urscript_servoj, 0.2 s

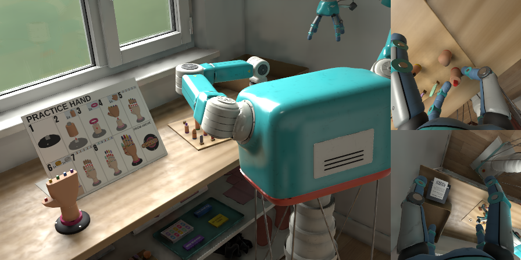R joints 130 78 -93 92 -57 105 131, 438 -324 328, 0 0 -100, 0 100 0, 126, tips 0 -73 123, 72 0 123, 0 72 123, -72 0 123. L joints 96 21 -78 87 -88 85 10, 429 -26 39, 0 0 -100, 26 -97 0, 31, tips 0 23 123, 96 0 108, 0 -22 123, -92 0 112. Torso joints 298. Base. Camera -936 692 797, 84 -28 -46, -35 -93 -7
servoj([2.2629, 1.3621, -1.6272, 1.6013, -0.9985, 1.8318, 2.2934]) # right
rq_move(0) # right
set_thumb([0.000, -0.073, 0.123]) # right
set_index([0.072, 0.000, 0.123]) # right
set_middle([0.000, 0.072, 0.123]) # right
set_ring([-0.072, 0.000, 0.123]) # right
servoj([1.6787, 0.3641, -1.3624, 1.5187, -1.5443, 1.4874, 0.1767]) # left
rq_move(192) # left
set_thumb([0.000, 0.023, 0.123]) # left
set_index([0.096, 0.000, 0.108]) # left
set_middle([0.000, -0.022, 0.123]) # left
set_ring([-0.092, 0.000, 0.112]) # left
set_torso([0.298])
set_base([0.000, 0.000, 0.0000])

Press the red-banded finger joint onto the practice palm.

servoj([1.6683, 0.3611, -1.3712, 1.5166, -1.5549, 1.4766, 0.1758]) # left
set_ring([-0.096, 0.000, 0.108]) # left
set_base([0.000, 0.000, -0.0001])
